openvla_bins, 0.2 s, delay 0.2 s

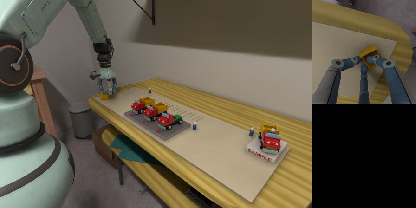R -256 -57 982, 2 91 41, -40 -37 84, 15, tips 0 -16 146, 14 8 146, -13 8 146. Base. Camera 384, -2 -91 -41

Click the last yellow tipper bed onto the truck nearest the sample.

128 128 128 128 128 128 24 128 130 128 126 127 128 130 127 128 128 128 128
